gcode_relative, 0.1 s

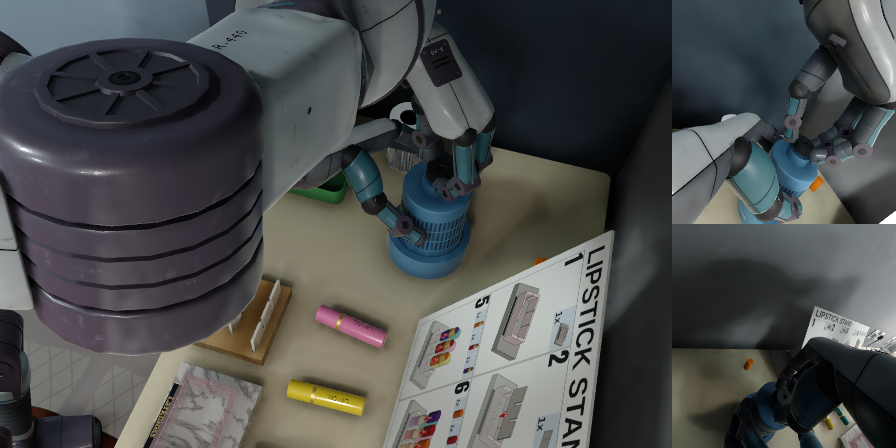R 750 -1 167, 0 0 -100, 40 -92 0, 21, tips 22 37 153, 34 78 155, 8 79 154. L 745 -1 93, 68 -51 -53, -60 -80 0, 73, tips 22 -12 153, 34 -105 155, 9 -105 154. Base. Camera 565 -497 785, 8 57 -82, 99 -13 0

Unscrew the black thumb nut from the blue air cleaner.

T1 G91 G1 X0.3 Y-0.6 Z-0.2 A0.1 B0.0 C10.5 S5.4
T1 M100 (middle) 0.1 -1.0 -0.4
T2 G91 G1 X0.0 Y0.0 Z0.0 A0.0 B0.0 C0.0 S58.3
